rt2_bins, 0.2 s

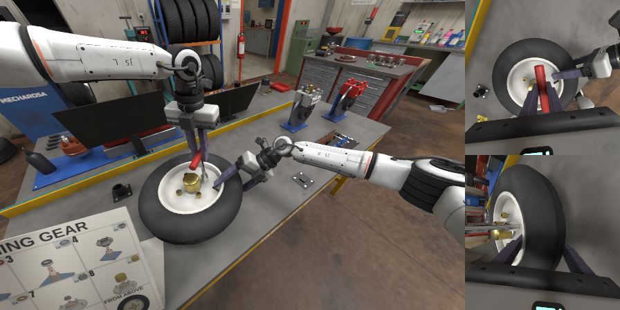R 497 18 877, -9 70 -71, 9 -71 -70, 94. L 511 101 1029, -2 0 -100, -22 -97 0, 21. Base. Head 0 43. Camera 153 0 1366, 73 0 -68, 0 -100 0

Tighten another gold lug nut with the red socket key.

0 128 128 128 128 128 128 87 128 128 128 127 128 84 255 128 128 128 128 128
